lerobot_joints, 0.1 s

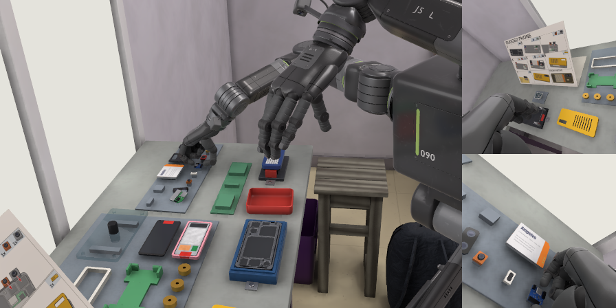R joints 99 105 -100 116 53 -66 67, 357 -576 14, 0 1 -100, 68 -73 0, 13, tips 17 27 106, 17 67 107, 6 44 74, -10 40 66, -22 39 59. L joints 133 15 -84 87 89 -96 72, 477 -5 343, 0 0 -100, -100 0 0, 96, tips 15 12 123, 21 -106 124, 4 -106 125, -13 -107 122, -28 -104 102. Torso joints 218. Base. Camera 915 527 660, -46 -77 -45, -84 54 -7
{"right_j1.pos": 99.1, "right_j2.pos": 105.4, "right_j3.pos": -99.9, "right_j4.pos": 115.6, "right_j5.pos": 52.6, "right_j6.pos": -65.6, "right_j7.pos": 66.7, "right_grip.pos": 14, "right_thumb_x.pos": 17.2, "right_thumb_y.pos": 26.9, "right_thumb_z.pos": 106.4, "right_index_x.pos": 17.3, "right_index_y.pos": 67.0, "right_index_z.pos": 107.4, "right_middle_x.pos": 6.0, "right_middle_y.pos": 43.8, "right_middle_z.pos": 74.3, "right_ring_x.pos": -10.2, "right_ring_y.pos": 40.4, "right_ring_z.pos": 66.2, "right_little_x.pos": -21.5, "right_little_y.pos": 39.3, "right_little_z.pos": 59.3, "left_j1.pos": 132.9, "left_j2.pos": 15.5, "left_j3.pos": -83.7, "left_j4.pos": 87.1, "left_j5.pos": 89.1, "left_j6.pos": -96.1, "left_j7.pos": 71.6, "left_grip.pos": 100, "left_thumb_x.pos": 15.1, "left_thumb_y.pos": 12.0, "left_thumb_z.pos": 123.1, "left_index_x.pos": 21.1, "left_index_y.pos": -105.7, "left_index_z.pos": 124.2, "left_middle_x.pos": 4.0, "left_middle_y.pos": -106.2, "left_middle_z.pos": 125.3, "left_ring_x.pos": -12.5, "left_ring_y.pos": -106.9, "left_ring_z.pos": 121.5, "left_little_x.pos": -28.1, "left_little_y.pos": -104.4, "left_little_z.pos": 102.2, "t1.pos": 217.7, "forward.pos": 0.0, "left.pos": 0.0, "turn_left.pos": 0.0}

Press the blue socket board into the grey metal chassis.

{"right_j1.pos": 99.1, "right_j2.pos": 105.4, "right_j3.pos": -99.9, "right_j4.pos": 115.6, "right_j5.pos": 52.6, "right_j6.pos": -65.5, "right_j7.pos": 66.7, "right_grip.pos": 12, "right_thumb_x.pos": 17.2, "right_thumb_y.pos": 29.9, "right_thumb_z.pos": 106.4, "right_index_x.pos": 17.3, "right_index_y.pos": 65.0, "right_index_z.pos": 107.4, "right_middle_x.pos": 5.9, "right_middle_y.pos": 43.8, "right_middle_z.pos": 74.0, "right_ring_x.pos": -10.3, "right_ring_y.pos": 40.7, "right_ring_z.pos": 66.3, "right_little_x.pos": -21.4, "right_little_y.pos": 39.3, "right_little_z.pos": 59.2, "left_j1.pos": 132.9, "left_j2.pos": 15.5, "left_j3.pos": -83.7, "left_j4.pos": 87.1, "left_j5.pos": 89.1, "left_j6.pos": -96.1, "left_j7.pos": 71.6, "left_grip.pos": 100, "left_thumb_x.pos": 15.1, "left_thumb_y.pos": 12.0, "left_thumb_z.pos": 123.1, "left_index_x.pos": 21.1, "left_index_y.pos": -105.7, "left_index_z.pos": 124.2, "left_middle_x.pos": 4.0, "left_middle_y.pos": -106.2, "left_middle_z.pos": 125.3, "left_ring_x.pos": -12.5, "left_ring_y.pos": -106.9, "left_ring_z.pos": 121.5, "left_little_x.pos": -28.1, "left_little_y.pos": -104.4, "left_little_z.pos": 102.2, "t1.pos": 217.7, "forward.pos": 0.1, "left.pos": 0.1, "turn_left.pos": 0.0}
